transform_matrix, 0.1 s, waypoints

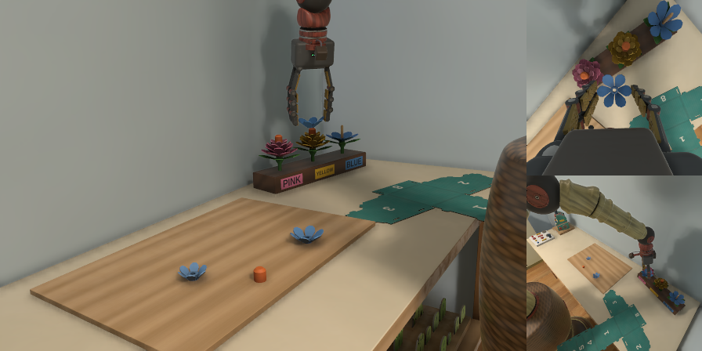R 719 -216 186, 16 -11 -98, -58 -82 0, 69. Base. Camera -35 701 350, 69 -68 -26, -71 -70 -5
matrix: 0.800 -0.578 0.161 0.719 -0.567 -0.816 -0.114 -0.216 0.197 -0.001 -0.980 0.186; gripper: 0.069
base: 0.000 0.000 0.000

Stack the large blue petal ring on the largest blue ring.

matrix: 0.844 -0.507 0.176 0.744 -0.496 -0.862 -0.106 -0.292 0.206 0.002 -0.979 0.190
base: 0.000 0.001 0.000
